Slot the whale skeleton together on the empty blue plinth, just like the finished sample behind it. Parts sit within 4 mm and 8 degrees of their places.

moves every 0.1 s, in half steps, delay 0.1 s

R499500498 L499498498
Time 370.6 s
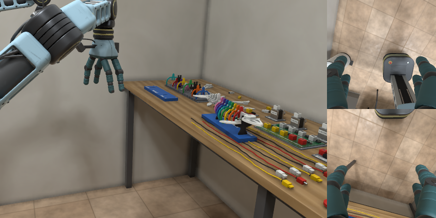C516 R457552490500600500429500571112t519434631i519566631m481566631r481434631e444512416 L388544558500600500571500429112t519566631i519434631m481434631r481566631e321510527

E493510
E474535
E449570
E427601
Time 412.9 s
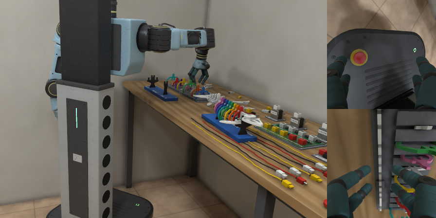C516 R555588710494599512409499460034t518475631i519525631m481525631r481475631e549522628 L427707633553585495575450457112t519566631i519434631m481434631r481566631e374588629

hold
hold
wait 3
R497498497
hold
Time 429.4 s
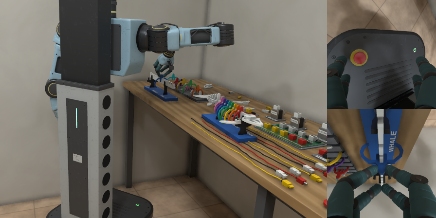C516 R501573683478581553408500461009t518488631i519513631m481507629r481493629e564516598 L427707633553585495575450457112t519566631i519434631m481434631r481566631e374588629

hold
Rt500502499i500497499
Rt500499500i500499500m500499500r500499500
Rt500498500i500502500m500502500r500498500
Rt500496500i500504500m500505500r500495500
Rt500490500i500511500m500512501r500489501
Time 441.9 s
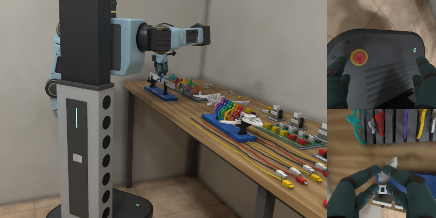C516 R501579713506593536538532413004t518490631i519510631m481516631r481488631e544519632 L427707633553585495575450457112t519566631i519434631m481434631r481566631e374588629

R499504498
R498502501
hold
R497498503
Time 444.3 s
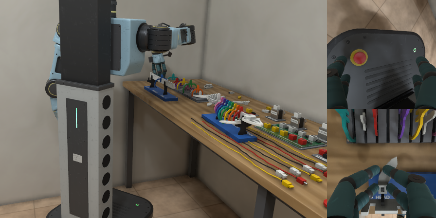C516 R500583714519598509540501408004t518490631i519510631m481516631r481488631e528520644 L427707633553585495575450457112t519566631i519434631m481434631r481566631e374588629

Rm500491497r500509497
Rm500497499r500503499
R502496499t500499500i500501500m500501500r500499500
Rt500496500i500504500m500503500r500497500
Rt500494500i500506500m500505500r500495500
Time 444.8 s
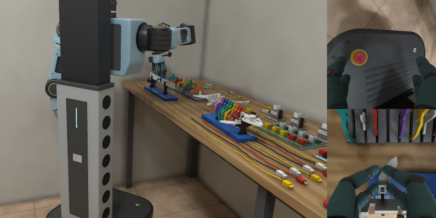C516 R500583714519598509540501408004t518490631i519510631m481517631r481487632e528520644 L427707633553585495575450457112t519566631i519434631m481434631r481566631e374588629

Rt500483500i500517500m500517500r500484499
Rt500486500m500513500r500487500
Rm500507500
Rm500499500
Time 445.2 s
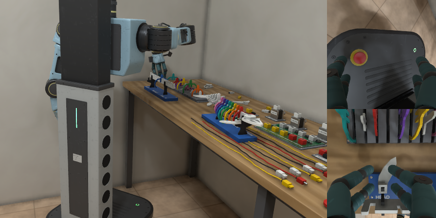C516 R500583714519598509540501408033t518475632i519524631m481529631r481475631e528520644 L427707633553585495575450457112t519566631i519434631m481434631r481566631e374588629

Rr500499500
hold
R500488497
R502478493
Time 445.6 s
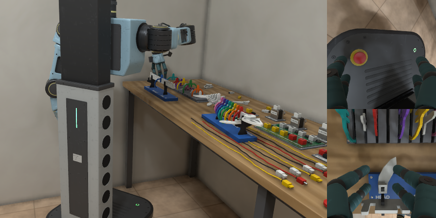C516 R500583714519598509540501408038t518473632i519527631m481527631r481473631e528520644 L427707633553585495575450457112t519566631i519434631m481434631r481566631e374588629

R518468478498500501500
R537466457498498504500
R561472432496496508500
R578480415495492509500
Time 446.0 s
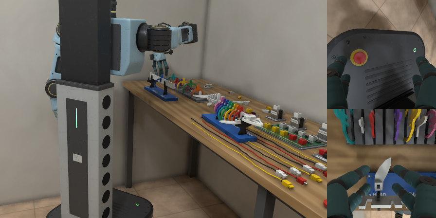C516 R503578710517598509541501409038t518473631i519527631m481527631r481473631e536517639 L427707633553585495575450457112t519566631i519434631m481434631r481566631e374588629

R588490405493492511500
R589496401492490512500
R589498401490490513500
R589498401490488516500e571498398
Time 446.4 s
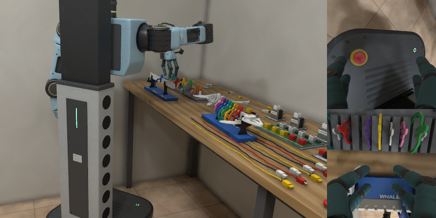C516 R518576695511599507545501411038t518473631i519527631m481527631r481473631e552516623 L427707633553585495575450457112t519566631i519434631m481434631r481566631e374588629

R591498402490488516500e562502395
R591496402489488515500
R591498402489488515500
R588498402487486516500
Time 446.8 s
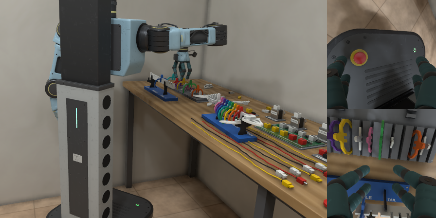C516 R533576678501600502551501414038t518473631i519527631m481527631r481473631e562517604 L427707633553585495575450457112t519566631i519434631m481434631r481566631e374588629

R588498402487486516500
R589498404489488515500
R589504404489488512500
R588514405489490512500
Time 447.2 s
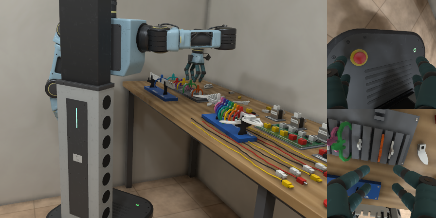C516 R546576664493600497557501418038t518473631i519527631m481527631r481473631e565519591 L427707633553585495575450457112t519566631i519434631m481434631r481566631e374588629

R580536411490490510500
R570556425489492509500
R549568447492492506500
R529570466494494505500
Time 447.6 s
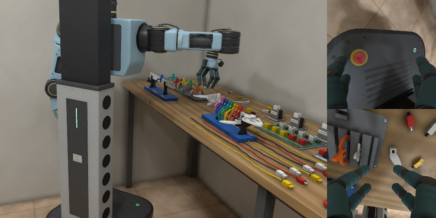C516 R560581649487599491562501421038t518473631i519527631m481527631r481473631e566521578 L427707633553585495575450457112t519566631i519434631m481434631r481566631e374588629

R511556485
R502540493
R499520498
hold
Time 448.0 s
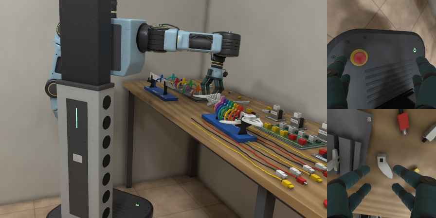C516 R564591644484598488564500423038t518473631i519527631m481527631r481473631e566524576 L427707633553585495575450457112t519566631i519434631m481434631r481566631e374588629

hold
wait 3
R497498500
R496498501
hold
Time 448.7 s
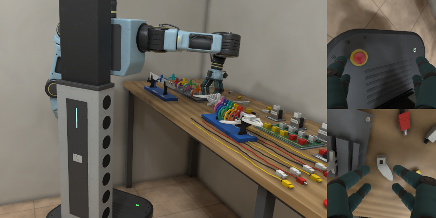C516 R564592644485598488564500423038t518473631i519527631m481527631r481473631e566524576 L427707633553585495575450457112t519566631i519434631m481434631r481566631e374588629

hold
hold
R496510498t500506500i500495500m500495500r500506500
R495522497500498497500
R496532495t500506500i500495500m500495500e501500504
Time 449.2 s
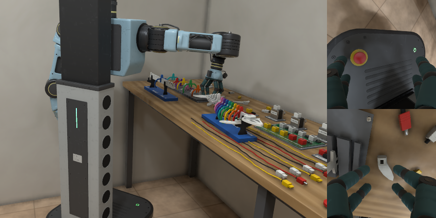C516 R564593645485598488564500423037t518474632i519527631m481526631r481473631e566524577 L427707633553585495575450457112t519566631i519434631m481434631r481566631e374588629

R496530495t500506500i500495500m500495500r500506500
R497520497t500506500i500495500m500495500r500506500
R496510498t500506500i500495500m500495500r500506500
Rt500506500i500495500m500495500r500506500
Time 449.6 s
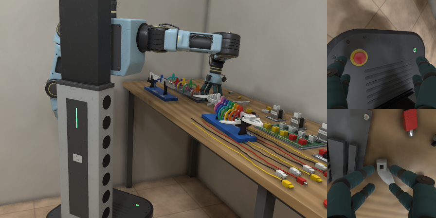C516 R564598644486598488564500423023t518482632i519521631m481520631r481481631e566524577 L427707633553585495575450457112t519566631i519434631m481434631r481566631e374588629

Rt500506500i500495500m500495500r500506500
Rt500506500i500495500m500495500r500506500
R499498498t500501500i500499500m500495500r500506500
Rt500500499m500495500r500506500
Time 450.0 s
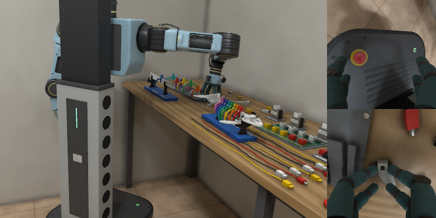C516 R563598644486598488564500423013t518488632i519517632m481514631r481488631e566525577 L427707633553585495575450457112t519566631i519434631m481434631r481566631e374588629

Rm500495500r500506500
Ri500499499m500495500r500505500
Rm500495500
Rm500495500
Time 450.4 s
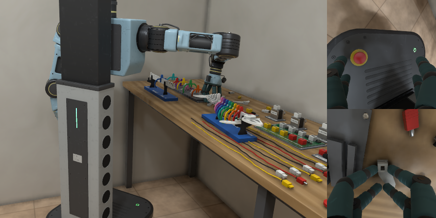C516 R563599644486598488564500423014t518487631i519517631m481509631r481494632e566525577 L427707633553585495575450457112t519566631i519434631m481434631r481566631e374588629

Rt500504499i500493498m500496498r500505497
Rt500507497i500488496m500491495r500511494
Rt500509496i500485494m500488493r500514492
Ri500486495
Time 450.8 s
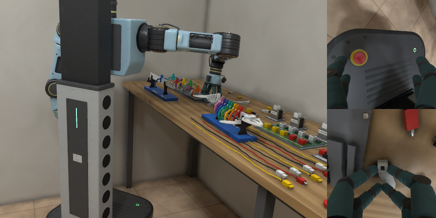C516 R563599644486598488564500423012t518488631i519516631m481507631r481495631e566525577 L427707633553585495575450457112t519566631i519434631m481434631r481566631e374588629

hold
Rr500512494
R497496500
R497488500
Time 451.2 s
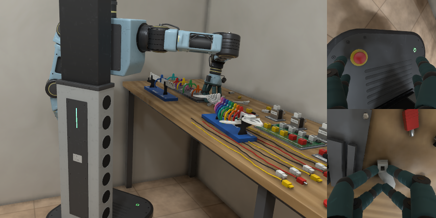C516 R563598644486598488564500423011t518488630i519516631m481507631r481496630e566525577 L427707633553585495575450457112t519566631i519434631m481434631r481566631e374588629

R497474500
R499448498501502502500
R496422501
R489396506503504503500
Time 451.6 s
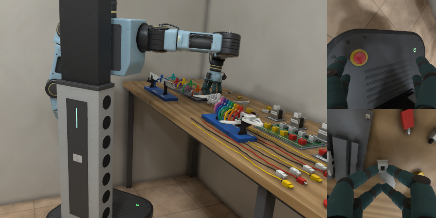C516 R563593644485598488564500423011t518488630i519516631m481507631r481496630e566524576 L427707633553585495575450457112t519566631i519434631m481434631r481566631e374588629

R477386513503504503500
R456390528505506503500
R436404542507508505500
R415428557508508506500
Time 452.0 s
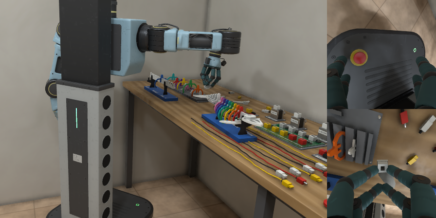C516 R558573648483598492561504421011t518488630i519516631m481507631r481496630e566520576 L427707633553585495575450457112t519566631i519434631m481434631r481566631e374588629

R403452564506508508500e500480554
R395474571508508506500e498480564
R392488570508510506500
R391496572509510508500
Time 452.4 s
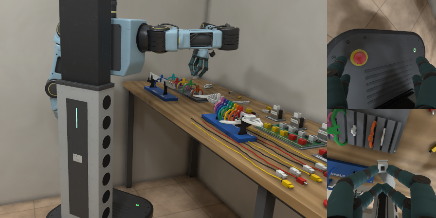C516 R543567659480598496558509419011t518488630i519516631m481507631r481496630e566518584 L427707633553585495575451457112t519566631i519434631m481434631r481566631e374588629

R391498572512510508500
R391498572512510508500
R391498572511512507500
R390498574511512507500
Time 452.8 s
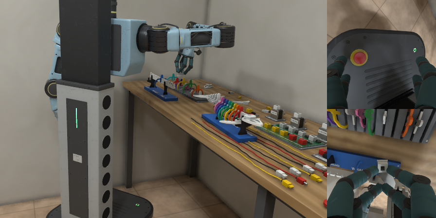C516 R525567671476597503552515416011t518488630i519516631m481507631r481496630e564516596 L427707633553585495575450457112t519566631i519434631m481434631r481566631e374589629

R390498574511510507500
R390498574511510507500e463492584
R391498572511510507500e459488580
R392500573512510505500e454492579
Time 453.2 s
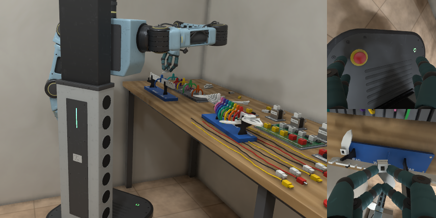C516 R504566686473596510546522414011t518488630i519516631m481507631r481496630e557515614 L427707633553585495575450457112t519566631i519434631m481434631r481566631e374588629

R393504572512508505500
R395516571511508504500
R403530564508506504500
R424548549508506504500
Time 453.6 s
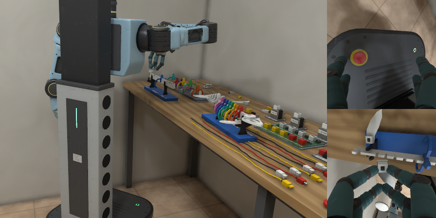C516 R488567697472595516542527413011t518488630i519516631m481507631r481496630e550515625 L427707633553585495575450457112t519566631i519434631m481434631r481566631e374588629

R450556533
R476552517
R492540506
R498524501
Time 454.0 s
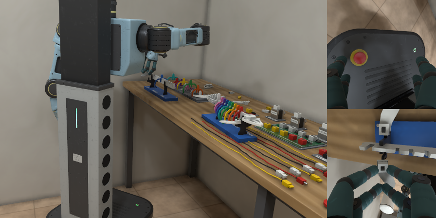C516 R479577703471594519539530413011t518488630i519516631m481507631r481496630e543519633 L427707633553585495575450457112t519566631i519434631m481434631r481566631e374588629

R500510497
hold
hold
hold
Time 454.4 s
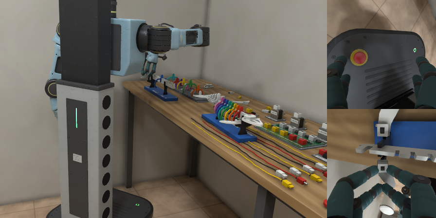C516 R479578703471594519539530413011t518488630i519516631m481507631r481496630e543520633 L427707633553585495575450457112t519566631i519434631m481434631r481566631e374588629

hold
hold
R502500499
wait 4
R500502500497500500500
R498504501493500498500
R497508503
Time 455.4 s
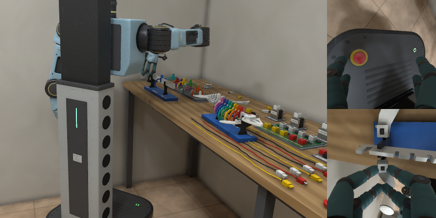C516 R480579703471594518539529413011t518488630i519516631m481507631r481496630e543520633 L427707633553585495575450457112t519566631i519434631m481434631r481566631e374588629

R498508501
R500506500
hold
R498500501
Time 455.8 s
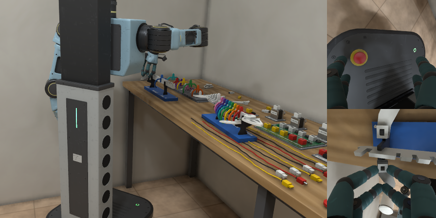C516 R480580703471594516540527412011t518488630i519516631m481507631r481496630e542521634 L427707633553585495575450457112t519566631i519434631m481434631r481566631e374588629

R497500503
hold
R498500501
R498500501496500498500
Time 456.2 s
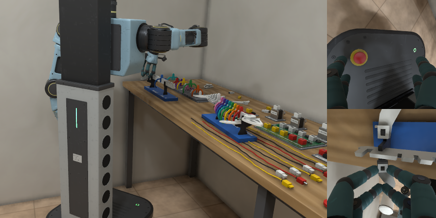C516 R479580704471594516540527412011t518488630i519516631m481507631r481496630e541521635 L427707633553585495575450457112t519566631i519434631m481434631r481566631e374588629

R498500501492500496500
R497500503486500493500
R498500504484500493500
R497500503481500490500
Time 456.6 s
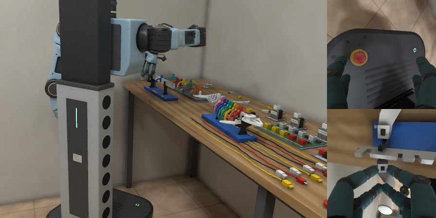C516 R479580704474596511540521411011t518489630i519516631m481507631r481496630e538521638 L427707633553585495575450457112t519566631i519434631m481434631r481566631e374588629

R497500503480500491500
R497502503480500491500
R497502503481500492500
R498504501482500491500
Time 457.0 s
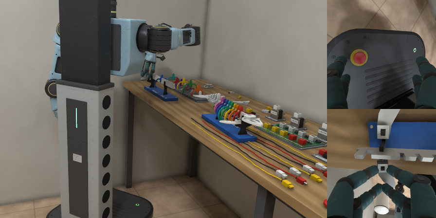C516 R479581705478598501541510409011t518489630i519516631m481507631r481496630e533520641 L427707633553585495575450457112t519566631i519434631m481434631r481566631e374588629

R498504501485500491500
R499506498488500492500
R500508497491500495500
R500510497
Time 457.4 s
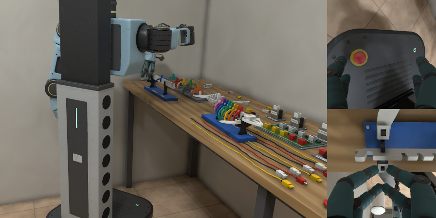C516 R479582705483598490541498409011t518489630i519516631m481507631r481496630e525521645 L427707633553585495575450457112t519566631i519434631m481434631r481566631e374588629

R500510497
R500508497
hold
hold
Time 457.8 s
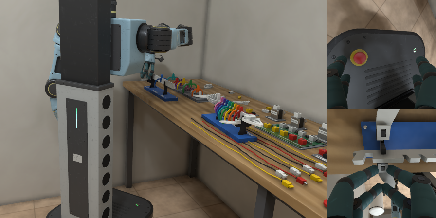C516 R479583705484598488541496409011t518488630i519516631m481507631r481496630e525521645 L427707633553585495575450457112t519566631i519434631m481434631r481566631e374588629

hold
Rt500506498i500489496m500491496r500509496
Rt500502500i500496499m500497499r500503499
Rt500499500i500501500m500501500r500499500
Rt500497500i500503500m500503500r500497500
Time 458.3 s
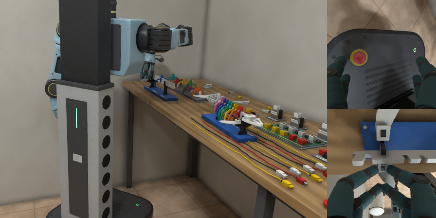C516 R479584705484598488541496409012t518488631i519516631m481507631r481495631e525522645 L427707633553585495575450457112t519566631i519434631m481434631r481566631e374588629

Rt500495500i500505500m500505500r500495500
Rt500483500i500516500m500518500r500480500
Rt500487500i500513500r500480500
Ri500506500m500514500
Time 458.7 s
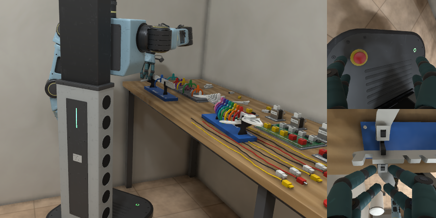C516 R479584705484598488541496409031t518478631i519525631m481517631r481485631e525522645 L427707633553585495575450457112t519566631i519434631m481434631r481566631e374588629

Rt500498500
hold
R502496499
R500486497
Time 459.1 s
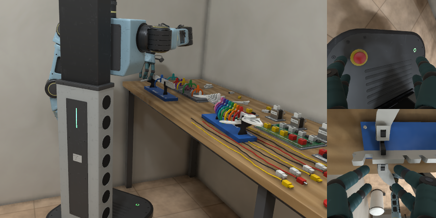C516 R479584705484598488541496409039t518473631i519528631m481527631r481473631e525522645 L427707633553585495575450457112t519566631i519434631m481434631r481566631e374588629

R502472499500502500500
R506448495500506500500
R519430492500510500500
R550430479500518500500
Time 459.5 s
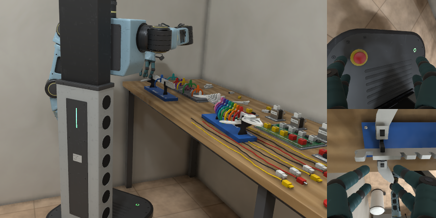C516 R479580705484598489540496409039t518473631i519528631m481527631r481473631e525520645 L427707633553585495575450457112t519566631i519434631m481434631r481566631e374588629

R584444467500524500500
R609468457500530500500
R621486452501534502500
R624498453500538500500e587492423
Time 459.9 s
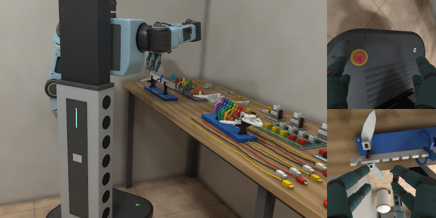C516 R493569700482598492526497403039t518473631i519528631m481527631r481473631e540514635 L427707633553585495575450457112t519566631i519434631m481434631r481566631e374588629

R624502453500540500500e579492420
R624502453500544500500
R625502454500546500500
R625502454500548500500
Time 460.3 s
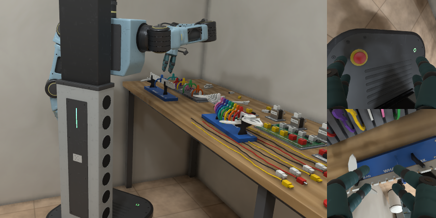C516 R512569693481598497505498400039t518473631i519528631m481527631r481473631e551513624 L427707633553585495575450457112t519566631i519434631m481434631r481566631e374588629

R625502454499548498500
R623502454499548498500
R624500455499548498500
R624500455502550499500
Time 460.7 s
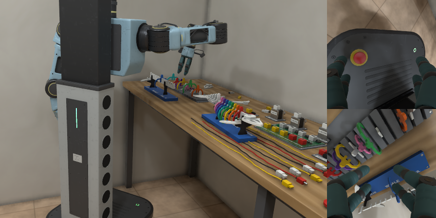C516 R536570685480598503473498404039t518473631i519528631m481527631r481473631e561515606 L427707633553585495575450457112t519566631i519434631m481434631r481566631e374588629

R624500455502550499500
R621502455502550499500
R622502457499550498500
R622502457500548497500e509502454
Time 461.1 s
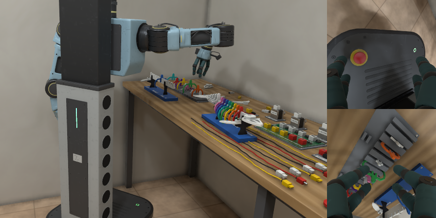C516 R555570678482598509449498414039t518473631i519528631m481527631r481473631e564516597 L427707633553585495575450457112t519566631i519434631m481434631r481566631e374588629

R622500457500548497500e505498459
R621500455500546497500
R621500455500544497500
R620500454499542498500
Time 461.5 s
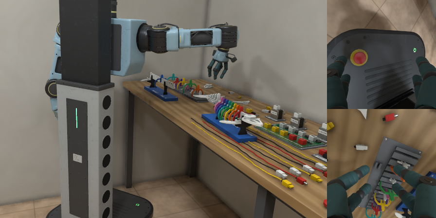C516 R579571670486598514424499435039t518473631i519528631m481527631r481473631e565517588 L427707633553585495575451457112t519566631i519434631m481434631r481566631e374589629

R620502454500540497500
R618510455500538497500
R612522457500536497500
R590552468500534497500
